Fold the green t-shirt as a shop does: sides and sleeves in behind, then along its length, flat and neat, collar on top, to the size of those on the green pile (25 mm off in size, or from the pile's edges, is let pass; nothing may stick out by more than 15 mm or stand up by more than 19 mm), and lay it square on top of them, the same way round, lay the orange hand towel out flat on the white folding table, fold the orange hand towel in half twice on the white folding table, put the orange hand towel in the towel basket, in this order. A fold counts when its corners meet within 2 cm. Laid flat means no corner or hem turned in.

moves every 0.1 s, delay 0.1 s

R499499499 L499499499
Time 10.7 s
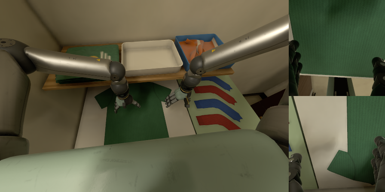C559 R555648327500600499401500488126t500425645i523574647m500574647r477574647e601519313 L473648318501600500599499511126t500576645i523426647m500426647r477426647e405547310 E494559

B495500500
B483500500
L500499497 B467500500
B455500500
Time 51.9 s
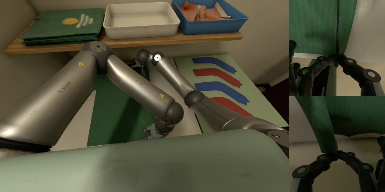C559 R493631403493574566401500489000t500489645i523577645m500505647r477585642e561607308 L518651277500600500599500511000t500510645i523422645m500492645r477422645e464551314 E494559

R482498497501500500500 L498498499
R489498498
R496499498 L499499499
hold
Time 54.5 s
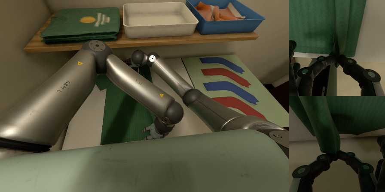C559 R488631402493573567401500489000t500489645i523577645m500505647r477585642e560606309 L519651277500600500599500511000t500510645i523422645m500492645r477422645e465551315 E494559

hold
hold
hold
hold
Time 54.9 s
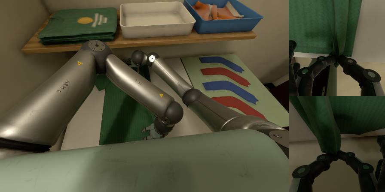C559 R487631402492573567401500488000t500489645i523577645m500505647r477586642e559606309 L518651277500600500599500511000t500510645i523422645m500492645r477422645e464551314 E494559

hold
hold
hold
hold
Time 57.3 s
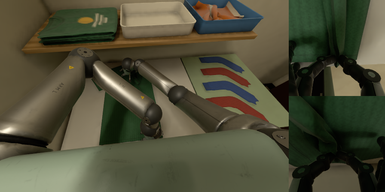C559 R471655400494585553401500489000t500489645i523577645m500505647r477586642e541601311 L515658276517598502598482511000t500510645i523422645m500492645r477422645e449558317 E494559

Rt500501497i500514492m500496494r500508494 Lt500500497i500483490m500504496r500486492
Rt500485500i500521487m500519500r500514490 Lt500516500i500482489m500483501r500477485
Rt500482500m500523500r500512491 Lt500519500m500479501r500482487
Rt500480501i500511492m500524501 Lt500521501i500488491m500477502r500488491
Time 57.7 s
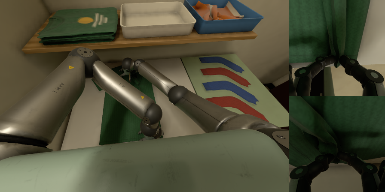C559 R471655400494585553401500489019t500480644i523596635m500517646r477594636e541601311 L515658276517598502598482511020t500519644i523405636m500482646r477403634e449558316 E494559

Rt500490501i500507494m500511501r500505496 Lt500511501m500489501r500495495
Rt500497500m500503500r500504497 Lt500503500m500498500
Ri500503498r500504496 Lr500499499
Rt500501500r500504496 Lm500502500
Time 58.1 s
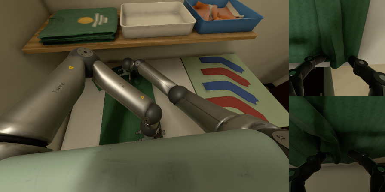C559 R471655400494585553401500489040t500471645i523602629m500528646r477599633e541601311 L515658276518598502598482511041t500530645i523398630m500472646r477398630e449558316 E494559

Rm500499500 Lt500499500
Rr500502498
L499499499
R500495498 L499496499500500501500
R499491496r500505495 L499493499500500502500
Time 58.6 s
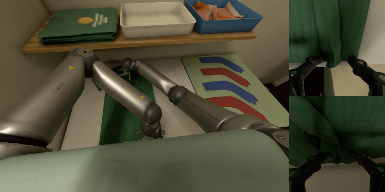C559 R471655400494585553401500489038t500471645i523603629m500527646r477597634e541601311 L515658276517598502598483511038t500529645i523398630m500473646r477397629e449558316 E494559

R499489496 L499491499500500503500
R499488496 L500490499500500504500
R499488496 L499489499500500504500
R499488495 L499490499500500503500
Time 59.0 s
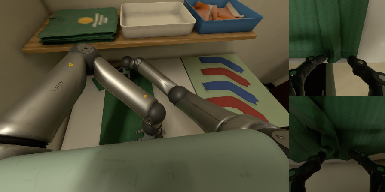C559 R471650399494585553401500489038t500471645i523603629m500527646r477598633e541602310 L514653276512599502599488511038t500529645i523398630m500473646r477397629e453554316 E494559

R499489496 L499491499499500503500
R498490496 L499492498
R499494497 L499495499500500502500
L500498499
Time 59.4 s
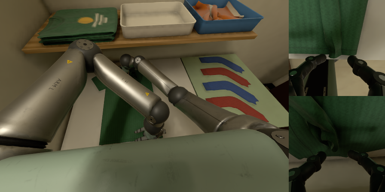C559 R470646398494585553401500489038t500471645i523603629m500527646r477598633e540602310 L514650276508600501599491511038t500529645i523398630m500473646r477397629e454551316 E494559

hold
hold
L504500502t500499500m500501500
L509500505500500502500t500495500m500504500
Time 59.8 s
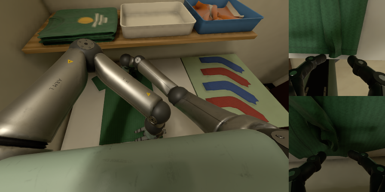C559 R470646398494585553401500489038t500471645i523603629m500527646r477598633e540602310 L514650277508600501599492511038t500529645i523398630m500473646r477397629e455551316 E494559

L512501506500500503500
L512503507500500503500t500495500m500504500
L511504506499500503500t500495500m500504500
L509505505499500503500t500496500m500504500
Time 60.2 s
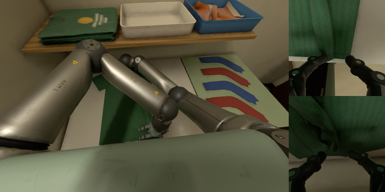C559 R470646398494585553401500489038t500471645i523603629m500527646r477598633e540602310 L519651280504600501599496511029t500524645i523398630m500477646r477397629e459551315 E494559

L506504503500500502500t500496500m500504500
L503503501t500496500m500504500
L501501500t500496500m500504500
Lt500496500m500504500
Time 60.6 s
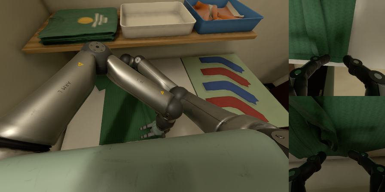C559 R470646398494585553401500489038t500471645i523603629m500527646r477598633e540602310 L521653281501600500599499511020t500520645i523398630m500482646r477397629e463552314 E494559

Lt500496500m500504500
L499499499500500501500t500496500m500504500
Lt500496500m500504500
Lt500496500m500504500
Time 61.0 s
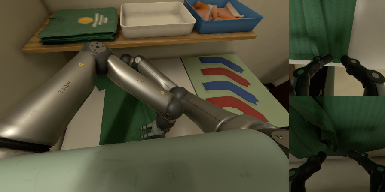C559 R470646398494585553401500489038t500471645i523603629m500527646r477598633e540602310 L521653281501600500599499511011t500515645i523398630m500487646r477397629e463552314 E494559

Lt500496499m500506498r500501501
L500500499t500500501m500500501r500499500
L500501499t500499500m500502500
L500501499t500491496i500502501m500514494r500503503
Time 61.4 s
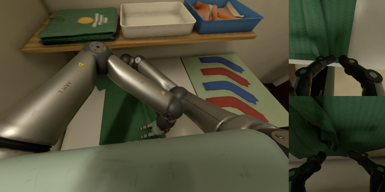C559 R470646398494585553401500489038t500471645i523603629m500527646r477598633e540602310 L521653281501600500599499511005t500513645i523398630m500490646r477397629e463552314 E494559

L500501499t500499500i500500499m500501500r500501501
L500501499i500499499r500499499
L500501499r500498498e501494500
L500501499r500499499
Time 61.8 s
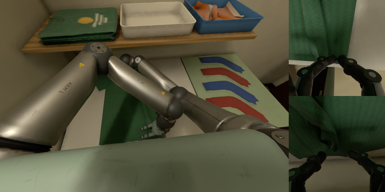C559 R470646398494585553401500489038t500471645i523603629m500527646r477598633e540602310 L521654281501600500599499511001t500511644i523401632m500492646r477398630e464552314 E494559

Lr500499499
L499501499r500498498
hold
hold
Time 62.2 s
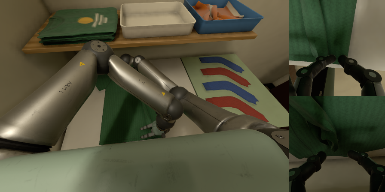C559 R470646398494585553401500489038t500471645i523603629m500527646r477598633e540602310 L521655281501600500599499511003t500511645i523399631m500491646r477399631e464551314 E494559

L500499499
Lt500502500m500498500
L499500499t500505500m500495500
L497501499t500508500m500492500
L496501499t500511500m500489500
L497501499t500512500m500488500
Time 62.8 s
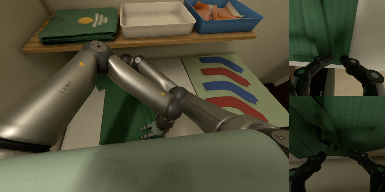C559 R470646398494585553401500489038t500471645i523603629m500527646r477598633e540602310 L520655281501600500599499511013t500516645i523399631m500485646r477399631e464551314 E494559

L497501498t500513500m500488500
L497501498t500513500i500498498m500488500
L496501499t500513500m500488500
L496501499t500513500m500488500
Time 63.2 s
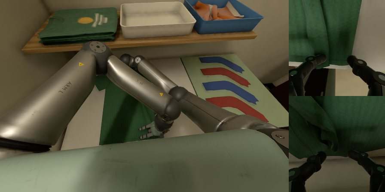C559 R470646398494585553401500489038t500471645i523603629m500527646r477598633e540602310 L519656281501600500599499511041t500530645i523399631m500471646r477399631e463552314 E494559

L496501499t500513500m500488500
L497501499t500513500m500487500
L497501499t500512500i500497497m500488500
L497501498
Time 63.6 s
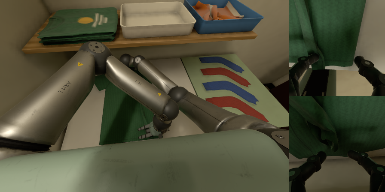C559 R470646398494585553401500489038t500471645i523603629m500527646r477598633e540602310 L517656281501600500599499511072t500545645i523399631m500455647r477399631e462552315 E494559

L496501498
L496501499
L497501499
L497501499
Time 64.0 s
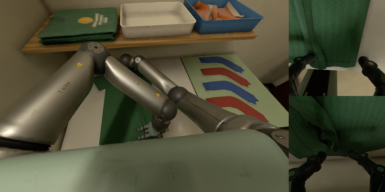C559 R470646398494585553401500489038t500471645i523603629m500527646r477598633e540602310 L516657281501600500599499511081t500550645i523399631m500451646r477399631e461552315 E494559

L497500499
L496500499
L496501499
L497501498
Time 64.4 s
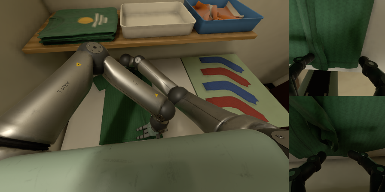C559 R470646398494585553401500489038t500471645i523603629m500527646r477598633e540602310 L514658281501600500599499511081t500550645i523399631m500451646r477399631e459553315 E494559

L497501498
L497501499
L497501499
L497501499
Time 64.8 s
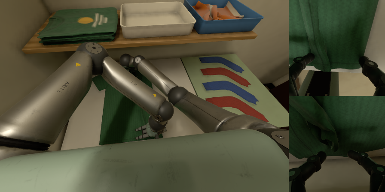C559 R470646398494585553401500489038t500471645i523603629m500527646r477598633e540602310 L513658280501600500599499511081t500550645i523399631m500451646r477399631e459553315 E494559

L496501499
L496501499
L497501499
L497501498
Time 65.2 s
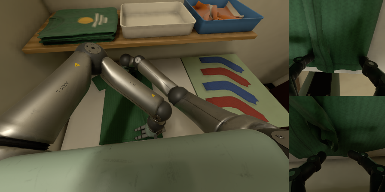C559 R470646398494585553401500489038t500471645i523603629m500527646r477598633e540602310 L512659280501600500599499511081t500550645i523399631m500451646r477399631e458553316 E494559

L497501498
L499501499
hold
L500500499
